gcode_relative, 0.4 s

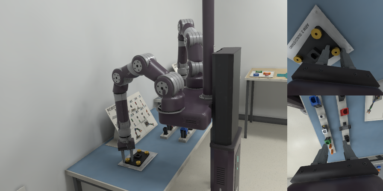R 235 -415 254, 0 1 -100, 100 -4 0, 48. L 368 140 25, -1 0 -100, 80 60 -1, 36. Base. Camera -364 1106 762, 50 -82 -29, -86 -50 -8

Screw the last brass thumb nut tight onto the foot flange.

T2 G91 G1 X0.3 Y0.2 Z0.7 A0.2 B0.0 C45.2 S36.4
